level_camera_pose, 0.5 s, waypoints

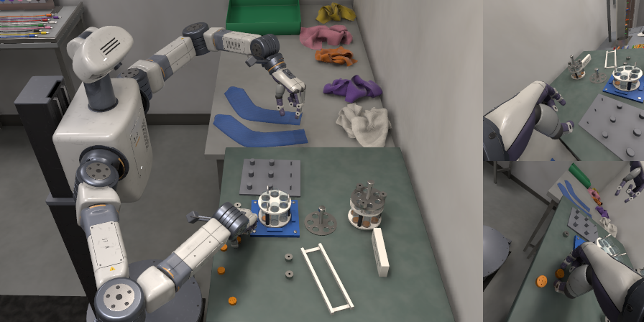R -53 1054 905, 1 100 3, 21 -3 98, 16, tips 15 25 124, 15 67 126, 6 44 74, -10 40 66, -22 39 59. L 116 887 1264, -1 95 -31, -80 17 57, 23, tips 15 -21 124, 15 -74 126, 7 -43 74, -10 -40 66, -22 -39 59. Camera 1069, -3 65 76, 100 4 0
R487763476501600503521497598016t500500500i500500500m500500500r500500500l500500500 L529722566499595469420517557023t500500500i500500500m500500500r500500500l500500500

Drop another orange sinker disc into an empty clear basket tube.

R487764476501600503521497598000t500507500i501489500 L529722566499595469420517557024m499499500
